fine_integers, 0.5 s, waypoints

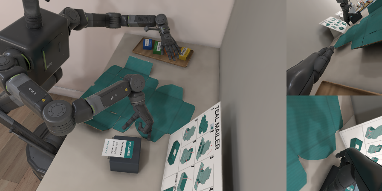R 585 -167 846, -24 -53 -82, 95 6 -32, 71, tips 15 -12 123, 15 105 124, 6 44 75, -10 40 66, -22 39 59. L 565 394 845, 26 -30 -92, -48 78 -39, 28, tips 55 -104 74, 27 -143 97, 4 -150 107, -18 -145 98, -40 -123 85. Base. Camera 775 -734 1674, -20 67 -71, 94 33 4
58536,-16732,84605,18522,21536,-8691,7135,1498,-1193,12310,1518,10509,12391,599,4373,7458,-1000,4037,6616,-2151,3937,5938,56497,39429,84498,-8145,28070,-5443,2771,5500,-10379,7440,2658,-14328,9702,436,-14972,10666,-1807,-14474,9774,-4005,-12307,8489,0,0,0

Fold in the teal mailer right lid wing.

58787,-15933,82766,18483,21533,-8639,7114,1564,-1155,12314,1511,10528,12386,597,4368,7460,-1016,4067,6629,-2076,3874,5971,56477,39439,84510,-8145,28069,-5442,2776,5502,-10351,7518,2726,-14319,9698,436,-15334,10203,-1813,-14471,9779,-4031,-12268,8480,3,-16,-11
